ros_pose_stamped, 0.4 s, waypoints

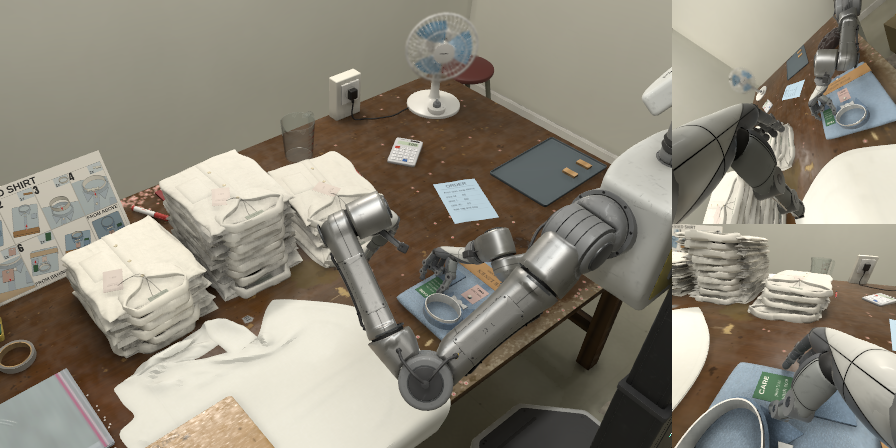R 486 148 41, 3 50 -87, 99 -12 -4, 35, tips 13 15 134, 17 86 136, 7 47 79, -11 44 70. L 447 399 342, 23 7 -97, -39 92 -3, 104, tips 9 10 133, 25 -112 135, 6 -113 135, -11 -113 131. Base. Camera -369 1155 1373, 60 -47 -65, -61 -79 0
right_pose: {position: {x: 0.4861, y: 0.1485, z: 0.0415}, orientation: {x: -0.725, y: -0.638, z: -0.182, w: 0.184}}
right_gripper: {position: 0.0352}
right_thumb: {thumb_x: 0.0128, thumb_y: 0.0151, thumb_z: 0.1340}
right_index: {index_x: 0.0165, index_y: 0.0861, index_z: 0.1356}
right_middle: {middle_x: 0.0066, middle_y: 0.0470, middle_z: 0.0789}
right_ring: {ring_x: -0.0108, ring_y: 0.0436, ring_z: 0.0702}
left_pose: {position: {x: 0.4474, y: 0.3992, z: 0.3420}, orientation: {x: -0.202, y: 0.972, z: 0.009, w: 0.120}}
left_gripper: {position: 0.1037}
left_thumb: {thumb_x: 0.0088, thumb_y: 0.0101, thumb_z: 0.1327}
left_index: {index_x: 0.0246, index_y: -0.1120, index_z: 0.1346}
left_middle: {middle_x: 0.0062, middle_y: -0.1127, middle_z: 0.1353}
left_ring: {ring_x: -0.0109, ring_y: -0.1129, ring_z: 0.1313}
base: {forward: 0.0000, left: 0.0000, turn_left: 0.000}

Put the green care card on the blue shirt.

right_pose: {position: {x: 0.4890, y: 0.1532, z: 0.0517}, orientation: {x: -0.725, y: -0.641, z: -0.180, w: 0.176}}
right_gripper: {position: 0.0399}
right_thumb: {thumb_x: 0.0122, thumb_y: 0.0109, thumb_z: 0.1339}
right_index: {index_x: 0.0165, index_y: 0.0874, index_z: 0.1356}
right_middle: {middle_x: 0.0066, middle_y: 0.0471, middle_z: 0.0799}
right_ring: {ring_x: -0.0108, ring_y: 0.0437, ring_z: 0.0705}
left_thumb: {thumb_x: 0.0088, thumb_y: 0.0100, thumb_z: 0.1330}
left_index: {index_x: 0.0250, index_y: -0.1122, index_z: 0.1346}
left_middle: {middle_x: 0.0061, middle_y: -0.1129, middle_z: 0.1353}
left_ring: {ring_x: -0.0109, ring_y: -0.1125, ring_z: 0.1312}
